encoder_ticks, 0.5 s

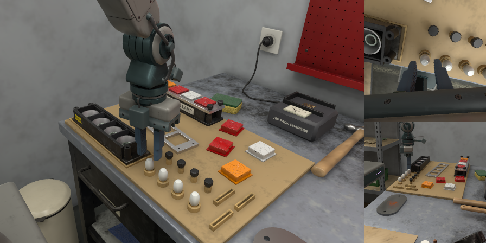R joints -8 12 7 132 -3 36 -5, 402 89 71, 1 0 -100, 37 -93 0, 28. Torso joints 541. Base. Camera 110 -321 415, 60 65 -48, 75 -66 5
1959,2185,2131,3551,2019,2453,1995,28,541,0,0,2048

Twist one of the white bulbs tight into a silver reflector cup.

1953,2218,2128,3562,2010,2409,2007,28,541,0,0,2048
